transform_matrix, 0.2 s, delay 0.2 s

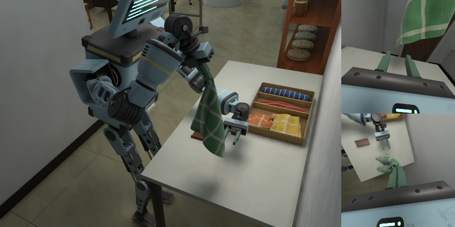R 498 -194 1340, 38 25 -89, 93 -8 37, 2. L 557 -69 955, 1 -100 -9, -100 -1 0, 40. Base. Camera 811 -992 1825, -41 69 -60, 88 47 -7
right matrix: -0.016 0.926 0.377 0.498 0.966 -0.084 0.246 -0.194 0.260 0.368 -0.893 1.340; gripper: 0.002
left matrix: -0.003 -1.000 0.011 0.557 -0.093 -0.011 -0.996 -0.069 0.996 -0.004 -0.093 0.955; gripper: 0.040
base: 0.000 0.000 0.000

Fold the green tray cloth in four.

right matrix: -0.017 0.926 0.377 0.498 0.966 -0.083 0.247 -0.193 0.260 0.368 -0.893 1.340; gripper: 0.000
left matrix: -0.003 -1.000 0.020 0.558 -0.093 -0.020 -0.996 -0.079 0.996 -0.005 -0.092 0.954
